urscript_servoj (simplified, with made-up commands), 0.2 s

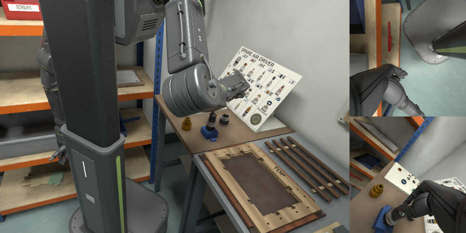R joints -56 26 27 128 72 -50 -59, 224 -310 929, 9 5 -99, 77 63 10, 0, tips 12 34 104, 14 44 106, 5 38 54, -8 35 48, -18 34 44. L joints -25 9 -8 33 9 -25 10, -112 273 585, -81 -5 -58, -56 -18 81, 81, tips 13 10 103, 18 -89 104, 3 -90 105, -11 -90 102, -24 -88 86. Torso joints 886. Base. Camera -521 -512 1375, 75 37 -55, 49 -87 9
right: servoj([-0.9730, 0.4527, 0.4660, 2.2317, 1.2631, -0.8748, -1.0276])
right: rq_move(255)
right: set_thumb([0.012, 0.034, 0.104])
right: set_index([0.014, 0.044, 0.106])
right: set_middle([0.005, 0.038, 0.054])
right: set_ring([-0.008, 0.035, 0.048])
right: set_little([-0.018, 0.034, 0.044])
left: servoj([-0.4408, 0.1560, -0.1319, 0.5717, 0.1645, -0.4413, 0.1805])
left: rq_move(0)
left: set_thumb([0.013, 0.010, 0.103])
left: set_index([0.018, -0.089, 0.104])
left: set_middle([0.003, -0.090, 0.105])
left: set_ring([-0.011, -0.090, 0.102])
left: set_little([-0.024, -0.088, 0.086])
set_torso([0.886])
set_base([0.000, 0.000, 0.0000])

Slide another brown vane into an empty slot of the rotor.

right: servoj([-0.9687, 0.4521, 0.4603, 2.2297, 1.2575, -0.8737, -1.0257])
right: set_thumb([0.014, 0.040, 0.102])
right: set_index([0.015, 0.036, 0.102])
right: set_ring([-0.008, 0.034, 0.049])
set_base([0.000, 0.000, 0.0001])
